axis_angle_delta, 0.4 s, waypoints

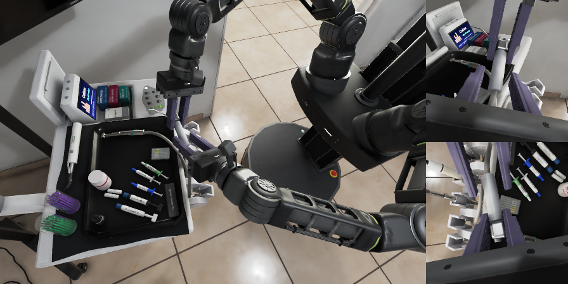R 690 -92 877, 27 28 -92, 93 15 32, 22. L 683 -36 872, 27 -88 -38, -93 -14 -33, 42. Camera 767 231 1364, -27 -41 -87, -91 40 10

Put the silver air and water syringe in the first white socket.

right position: -0.4 1.0 -0.3; rotation: 0.16 0.39 -0.91 7.9; gripper: 0.7
left position: -1.8 6.9 1.8; rotation: 0.32 0.64 0.70 8.8; gripper: 3.4
